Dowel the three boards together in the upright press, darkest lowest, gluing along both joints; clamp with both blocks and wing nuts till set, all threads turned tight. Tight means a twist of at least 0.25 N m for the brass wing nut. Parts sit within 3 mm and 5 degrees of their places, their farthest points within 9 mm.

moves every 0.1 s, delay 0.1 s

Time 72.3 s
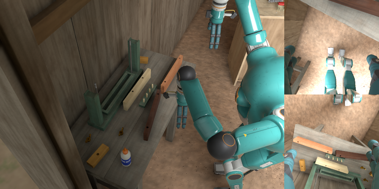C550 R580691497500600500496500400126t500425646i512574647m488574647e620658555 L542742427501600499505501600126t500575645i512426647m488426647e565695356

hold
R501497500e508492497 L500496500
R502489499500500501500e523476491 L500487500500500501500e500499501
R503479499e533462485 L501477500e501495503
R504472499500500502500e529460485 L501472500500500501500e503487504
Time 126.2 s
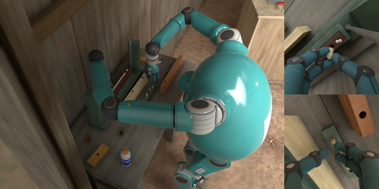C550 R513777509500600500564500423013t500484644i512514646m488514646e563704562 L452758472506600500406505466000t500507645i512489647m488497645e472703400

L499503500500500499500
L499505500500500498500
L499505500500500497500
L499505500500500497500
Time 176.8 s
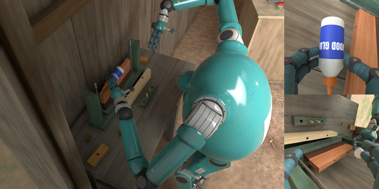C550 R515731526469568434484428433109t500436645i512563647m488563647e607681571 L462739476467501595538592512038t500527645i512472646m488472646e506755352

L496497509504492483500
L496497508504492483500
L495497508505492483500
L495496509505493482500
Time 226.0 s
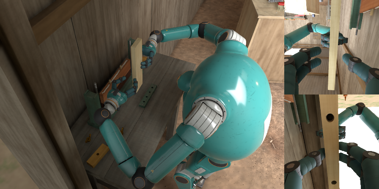C550 R496724488461500408592500461015t500484644i512516646m488517646e590728565 L483725460542501591409500542038t500529646i512473647m488473647e501750351

hold
hold
Rt500534479i500469484m500471485 L503500508501500499500t500499500i500501500m500501500
L505499516501499499500
L508499523t500499500
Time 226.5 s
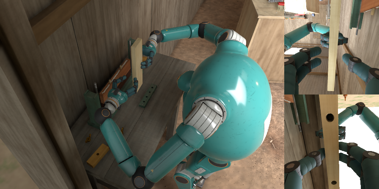C550 R496724488461501408592500461015t500484644i512516646m488516646e590728565 L484725461542500591409500542038t500528646i512473647m488473647e501751352

L510499526500499500500
L510499526e494500514
L509499522500499500500t500495500i500504500m500504500e494499512
L507500517i500505500m500505500
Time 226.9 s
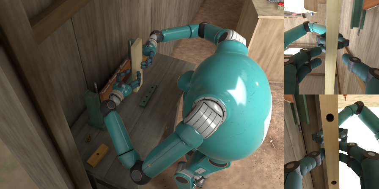C550 R496724488461501408592500461015t500484644i512516646m488516646e590728565 L488724473541499591409501541036t500527646i512474647m488474647e499752358

L506501513t500495500i500505500m500505500
L503500507t500495500i500505500m500505500
L501500502t500495500i500505500m500505500
Lt500495500i500505500m500505500
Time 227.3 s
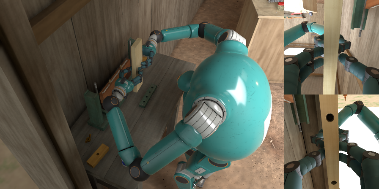C550 R496725488461501408592500461015t500484644i512516646m488516646e590728565 L490724478541500591409501541025t500522646i512479647m488479647e498752362

Lt500495500i500500499m500501500
Lt500499500i500501500m500501500
Lt500485494i500512496m500512496
Lt500472485i500525490m500524490
Lt500464476i500532484m500532484
hold
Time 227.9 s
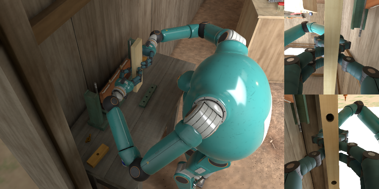C550 R496724488461501408592500461015t500484644i512516646m488516646e590728565 L490724477541500591409501541016t500516645i512482646m488482647e498752362

L500500500t500465477i500532484
Lm500532484
hold
Rt500527486i500476489m500477490
R500500500t500510496i500491497m500492497
R500501500t500499500i500501500m500501500
Rt500498500i500502500m500502500
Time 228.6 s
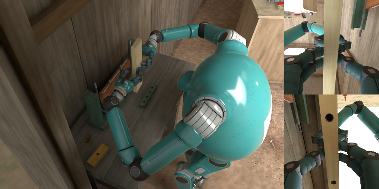C550 R496725488461501408592500461017t500483645i512517646m488517646e590728565 L490724478541500591409501541015t500515644i512483646m488483646e498752362

Rt500498500i500503500m500503500
Rt500497500i500504500m500504500
R501500502t500487500i500512500m500512500
R505500510t500480500i500518500m500518500
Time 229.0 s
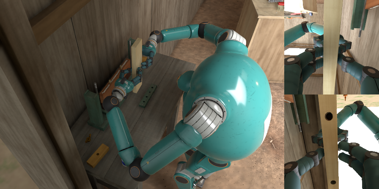C550 R496725488461500408592500461025t500479645i512521647m488521646e590729564 L490724477541500591409501541015t500515644i512483646m488483646e498752362

R509499519t500484500
R510499524m500509500
R509499523
R506500514i500502500 L500499500
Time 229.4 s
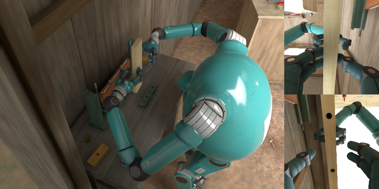C550 R500724496461500408592500461058t500461645i512537646m488537646e594727566 L490724478541500591409501541015t500515644i512483646m488483646e498752362

hold
hold
hold
R502498503500501495500t500492500i500509500m500509500 L499499501498500501500
R503497506499503490500t500483500i500517500m500517500 L498499502494500502500
